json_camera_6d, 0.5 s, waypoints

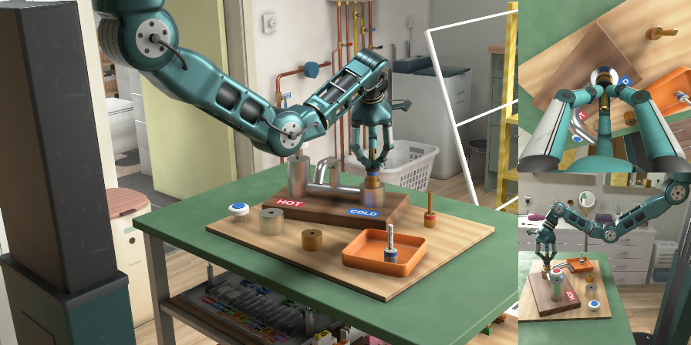R 263 -28 1517, 7 94 32, -21 33 -92, 4, tips 0 -11 152, 9 5 152, -8 5 152. Base. Camera 631, -6 -94 -32
{"arm": {"position": [0.263, -0.028, 1.517], "rotation": [0.976, 0.004, -0.218, -0.207, 0.332, -0.920], "gripper": 0.004, "thumb": [0.000, -0.011, 0.152], "index": [0.009, 0.005, 0.152], "middle": [-0.008, 0.005, 0.152]}, "base": [0.000, 0.000, 0.000]}

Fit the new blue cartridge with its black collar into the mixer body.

{"arm": {"position": [0.263, -0.016, 1.520], "rotation": [0.976, 0.006, -0.217, -0.207, 0.328, -0.922], "gripper": 0.000, "thumb": [0.000, -0.004, 0.148], "index": [0.000, -0.003, 0.146], "middle": [0.001, -0.002, 0.146]}, "base": [0.000, 0.000, 0.000]}
